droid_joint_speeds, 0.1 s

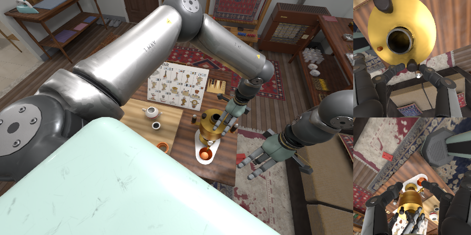R joints 106 32 -115 122 -69 4 18, 423 -140 341, -1 0 -100, -94 35 1, 40, tips 0 -30 145, 23 103 129, 0 28 147, -23 102 129. L joints 99 6 -125 81 -58 15 -20, 559 31 270, 0 0 -100, 99 -11 0, 30, tips 0 25 145, 23 -98 133, 0 -23 147, -23 -98 134. Torso joints 903. Base. Head 35 58. Camera 109 35 873, 43 31 -85, 57 -82 0

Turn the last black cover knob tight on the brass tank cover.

[0.00, 0.01, 0.00, 0.00, 0.00, 0.00, 0.00, 0.68, 0.000, 0.000, 0.000, 0.000, 0.000, 0.000, 0.000, 0.000, 0.000, 0.000, 0.000, 0.000, -0.21, 0.11, 0.40, -0.08, -0.38, -0.23, 1.66, 0.76, 0.000, 0.000, 0.000, 0.000, 0.000, 0.000, 0.000, 0.000, 0.000, 0.000, 0.000, 0.000, 0.000, 0.000, 0.000, 0.00, 0.00, 0.00]
